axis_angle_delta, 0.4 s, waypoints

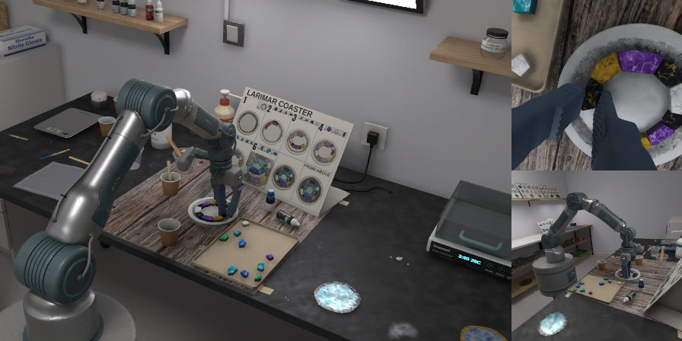R 636 -194 16, -4 -10 -99, 26 96 -11, 14. Base. Camera -878 -606 1034, 85 18 -49, 24 -97 5

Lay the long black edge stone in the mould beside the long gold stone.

position: 0.0 -0.2 1.2; rotation: -0.41 -0.64 -0.65 0.8; gripper: 2.9
base: 0.0 0.0 0.0
